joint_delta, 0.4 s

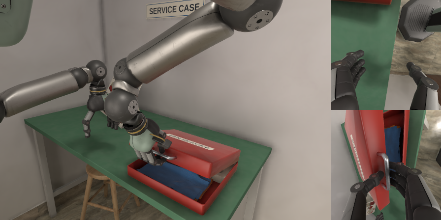R joints 75 13 -126 115 -64 -66 7, 430 -57 156, 60 5 -80, -79 -7 -61, 8, tips 0 -13 145, 23 12 146, 0 12 147, -23 12 147. L joints -5 -6 10 112 -18 -107 11, 417 254 144, 0 0 -100, -100 -8 0, 99, tips 0 59 145, 23 -57 147, 0 -58 147, -23 -58 147. Torso joints 923. Base. Camera 20 -442 481, 71 63 -31, 67 -74 2

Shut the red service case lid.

R477468423452627476445499t500500500i500499500m500499500r500499500 L500500500500500500500501t500500500i500500500m500500500r500500500 B500500500
